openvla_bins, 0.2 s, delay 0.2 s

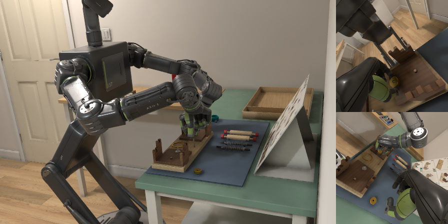R 93 78 1170, 8 95 32, 40 -32 86, 13, tips 17 27 107, 17 66 108, 6 43 74, -10 40 66, -22 39 59. L 98 89 1455, 8 94 32, 91 6 -41, 13, tips 16 -27 124, 15 -67 125, 7 -44 70, -10 -42 62, -21 -41 56. Base. Camera 608, -9 -95 -31

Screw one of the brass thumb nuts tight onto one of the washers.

128 128 128 128 128 128 34 128 128 128 128 128 128 128 128 128 128 128 128 128 128 128 128 128 128 128 128 128 0 127 128 128 129 128 128 128 128 128 128 128 128 128 128 128 128 128 128
